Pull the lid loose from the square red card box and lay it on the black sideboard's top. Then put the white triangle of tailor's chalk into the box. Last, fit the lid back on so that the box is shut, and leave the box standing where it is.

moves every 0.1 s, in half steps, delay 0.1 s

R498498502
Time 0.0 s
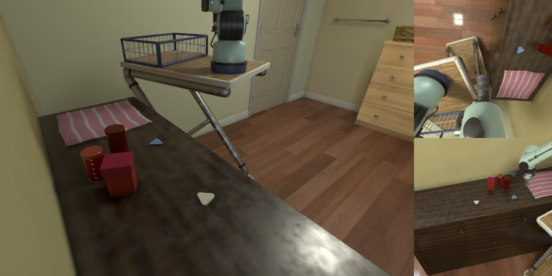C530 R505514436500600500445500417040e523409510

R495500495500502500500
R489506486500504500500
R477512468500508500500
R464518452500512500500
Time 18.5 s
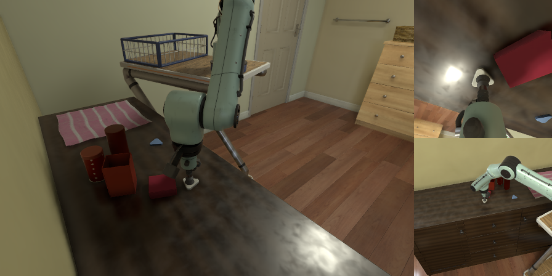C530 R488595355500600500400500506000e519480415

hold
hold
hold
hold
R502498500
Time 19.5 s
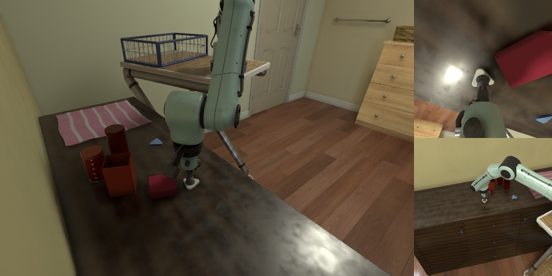C530 R488594355500600500400500506000e520480415

R496450503
R494432501500498500500
R484414501500494500500
R473406499500490500500
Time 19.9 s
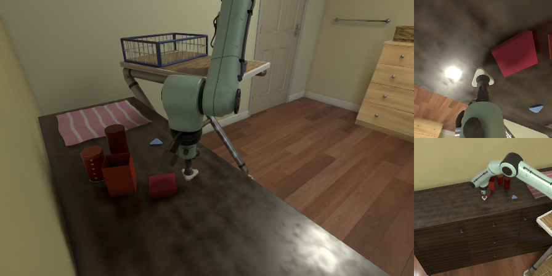C530 R488585355500600500400500505000e520473417

R457412498500490500500
R440424497500490500500
R422444495500490500500
R409468493500490500500
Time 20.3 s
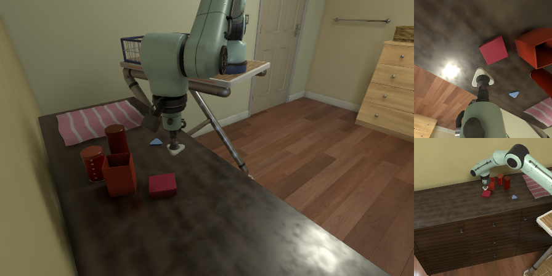C530 R478566354500600500400500498000e514463422

R403488495500490500500
R405500494500492500500
R418508496500494500500
R434512497
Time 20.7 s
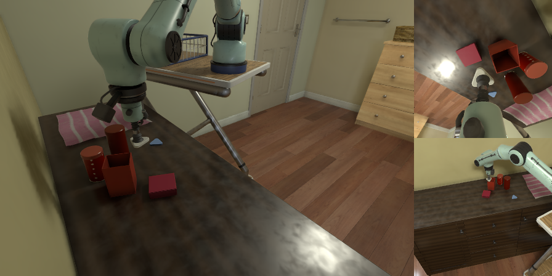C530 R458562352500600500400500491000e501468422

R455514497498498500500
R471516500
R486514503
R494508501
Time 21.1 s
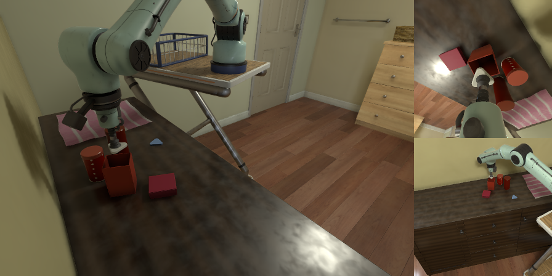C530 R447566352500600500401500489000e494475421

R500502502
hold
R500498502
hold
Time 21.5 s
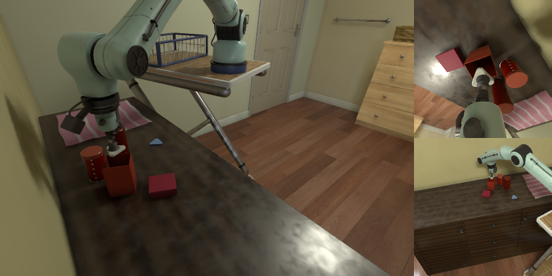C530 R446567352500600500401500489000e494475421

hold
R500506502
R500516502
R498526502
R498532502
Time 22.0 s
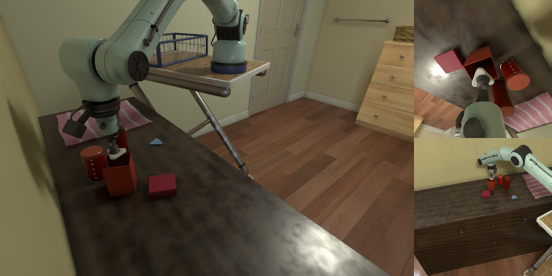C530 R446571352500600500401500489000e493478420

R500536502
R500540502
R500540502
R500536502
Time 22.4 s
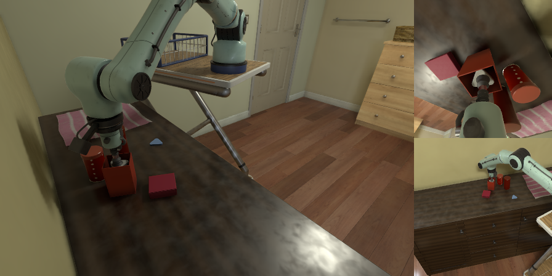C530 R446580352500600500401500489000e492483419

R500534502
R498528500
R500520502
R500510502500500500530
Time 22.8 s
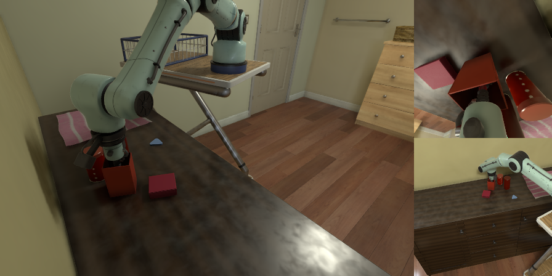C530 R446586352500600500401500489000e492487418

R500504502
hold
hold
hold
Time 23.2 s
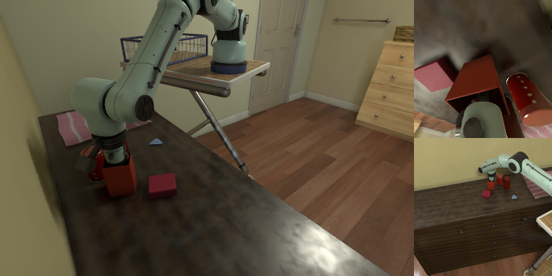C530 R446588351500600500401500489040e492489417

hold
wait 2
R500482502
R500466502
R499444504
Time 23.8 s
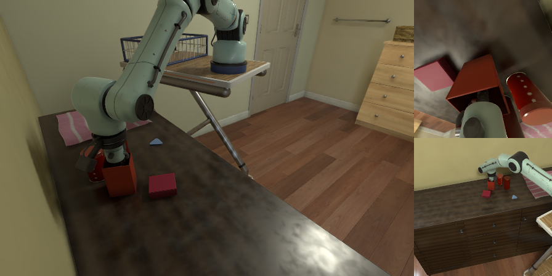C530 R446586351500600500401500489040e492488417

R503428504
R527426501500506500500
R555438499500512500500
R582466500500514500500
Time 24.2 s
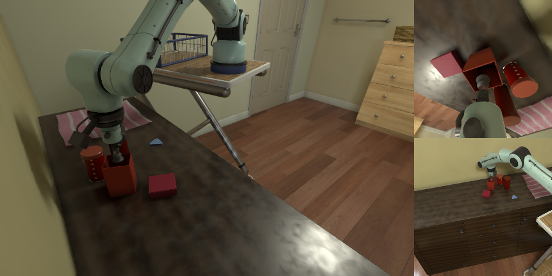C530 R449573351500600500400500491040e495478420

R594496500500516500500
R582526500500516500500
R557542501500512500500
R533544502500508500500
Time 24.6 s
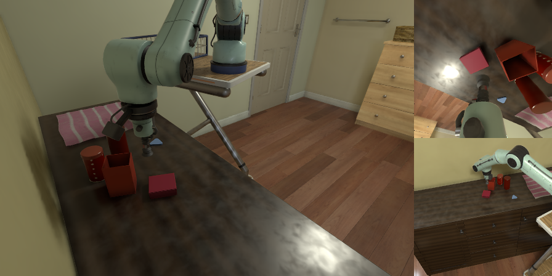C530 R467571351500600500400500502040e507471419

R515534501500504500500
R502522502
R500510502
R501504504
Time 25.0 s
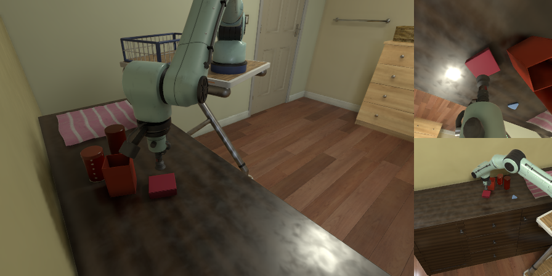C530 R472580351500600500400500506040e510476417

hold
hold
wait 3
R498506502
R498518502
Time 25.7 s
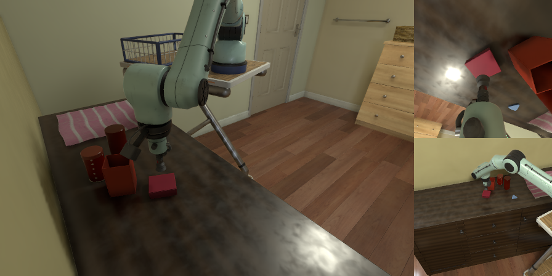C530 R472581351500600500400500506040e510476417

R498530502
R498536502
R498532502
R498522502
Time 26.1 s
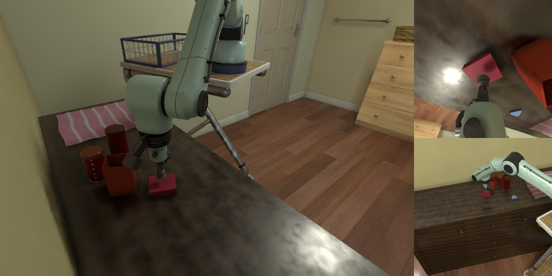C530 R471587351500600500400500506040e509481415

R500512502
R500506502
hold
R498498502
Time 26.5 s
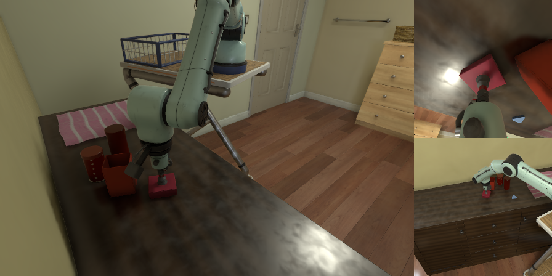C530 R472591351500600500400500506040e509484415

R499498504500500500460
hold
hold
hold
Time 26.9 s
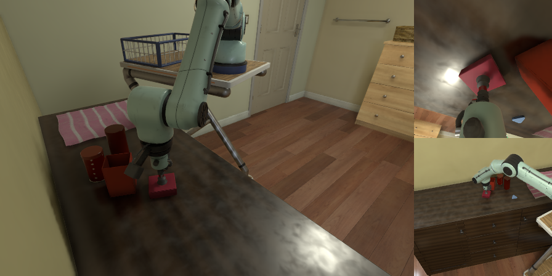C530 R471591351500600500400500506040e509484415

hold
hold
hold
hold
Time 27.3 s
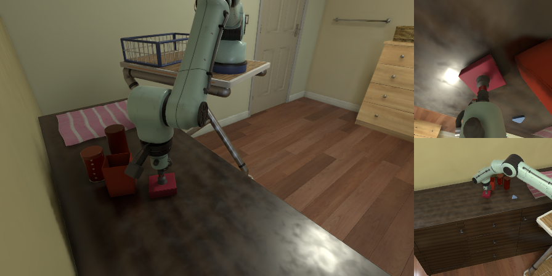C530 R471591351500600500400500506000e509484415

R500484500
R500470500
R500450502
R498432502
